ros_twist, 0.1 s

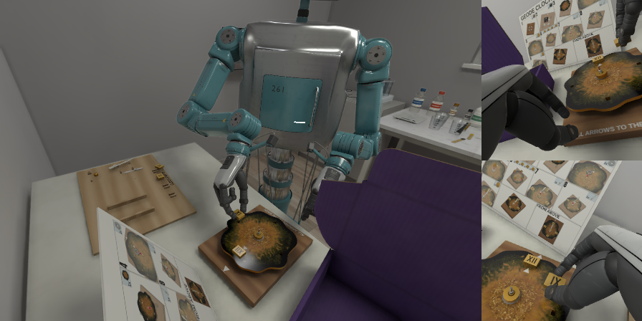R 540 -73 902, 24 37 -90, 84 -55 -1, 6, tips 15 33 125, 16 65 125, 6 43 67. L 473 95 877, 21 -30 -93, -96 12 -25, 5, tips 15 -32 124, 16 -61 125, 6 -44 75. Base. Camera 953 16 1288, -85 -18 -50, -24 97 5

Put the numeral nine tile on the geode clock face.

right_twist: {linear: {x: 0.086, y: 0.219, z: -0.006}, angular: {x: -0.02, y: 0.02, z: 0.12}}
right_gripper: {position: 0.000}
right_thumb: {thumb_x: 0.000, thumb_y: 0.000, thumb_z: 0.000}
right_index: {index_x: 0.000, index_y: 0.000, index_z: 0.000}
right_middle: {middle_x: 0.000, middle_y: 0.000, middle_z: 0.000}
left_twist: {linear: {x: 0.000, y: 0.000, z: 0.000}, angular: {x: 0.00, y: 0.00, z: 0.00}}
left_gripper: {position: 0.005}
left_thumb: {thumb_x: 0.000, thumb_y: 0.000, thumb_z: 0.000}
left_index: {index_x: 0.000, index_y: 0.000, index_z: 0.000}
left_middle: {middle_x: 0.000, middle_y: 0.000, middle_z: 0.000}
cmd_vel: {linear: {x: 0.000, y: 0.000}, angular: {z: 0.00}}
